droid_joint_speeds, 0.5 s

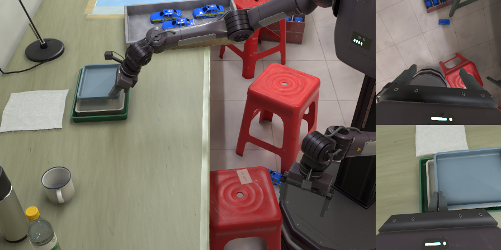R joints 38 45 1 40 -32 -45 51, 613 -686 77, 43 -37 -82, -65 -76 0, 2. L joints 15 3 -29 96 21 -103 27, 508 86 64, 14 3 -99, 33 -94 1, 110. Torso joints 699. Camera 1280 487 1142, -48 -55 -68, -73 68 -3

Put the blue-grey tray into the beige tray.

[0.06, -0.03, -0.07, -0.16, 0.09, 0.10, -0.10, 1.00, 0.00, 0.00, 0.00, 0.00, 0.00, 0.00, 0.00, 0.00, 0.000]
